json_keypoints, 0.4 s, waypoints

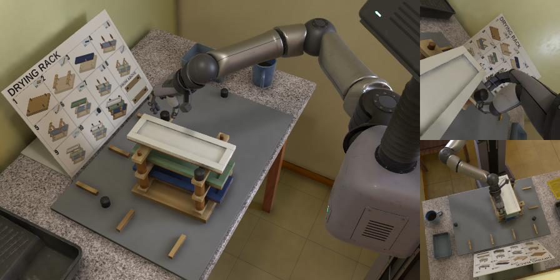R 571 -211 200, 4 0 -100, 99 -11 4, 36, tips 12 15 104, 20 64 105, 5 63 105, -9 34 52. Base. Camera 208 558 1055, 19 -63 -75, -95 -31 1
{"arm": {"points": [566.1, -211.6, 319.6, 543.1, -208.4, 198.6, 598.5, -214.6, 200.8], "thumb": [12.3, 15.0, 104.3], "index": [20.4, 63.6, 105.4], "middle": [5.4, 63.3, 105.1], "ring": [-8.7, 34.1, 51.9]}, "base": [0.0, 0.0, 0.000]}

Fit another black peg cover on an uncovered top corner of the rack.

{"arm": {"points": [560.2, -234.6, 347.7, 536.2, -231.4, 226.8, 592.6, -237.4, 228.8], "thumb": [12.4, 14.7, 104.4], "index": [20.4, 63.4, 105.3], "middle": [5.4, 63.5, 105.1], "ring": [-8.8, 33.8, 54.7]}, "base": [0.2, 0.0, 0.000]}
